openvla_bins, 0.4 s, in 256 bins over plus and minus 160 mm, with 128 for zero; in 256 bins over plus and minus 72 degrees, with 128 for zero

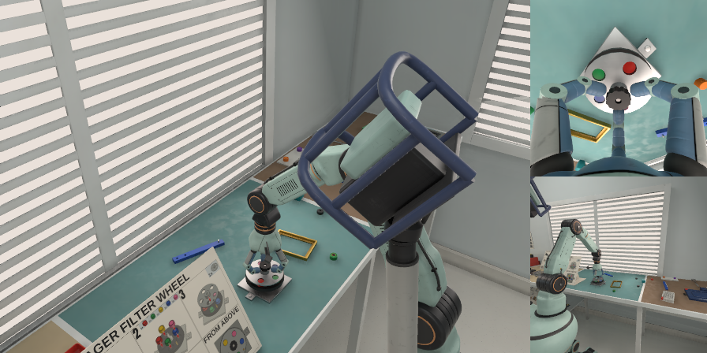R -1 271 1370, -1 85 53, -91 -22 35, 38, tips 0 -27 133, 23 13 132, -23 14 132. Base. Camera 1017, 1 -85 -53

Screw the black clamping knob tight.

128 128 128 128 61 87 50 128 131 128 124 126 128 132 126 128 128 128 128
